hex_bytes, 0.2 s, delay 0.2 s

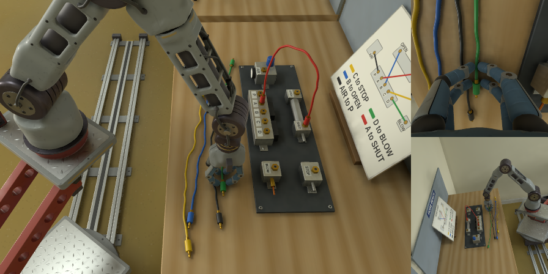R 57 812 505, -1 100 0, 100 1 7, 3, tips 18 -15 148, 18 4 147, -18 9 147, -18 -22 146. Base. Camera 828, 0 78 62, 100 0 0

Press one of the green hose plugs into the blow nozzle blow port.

800800800800800800FFF7FF8DC76380069F6F380067B70E800977744800800800
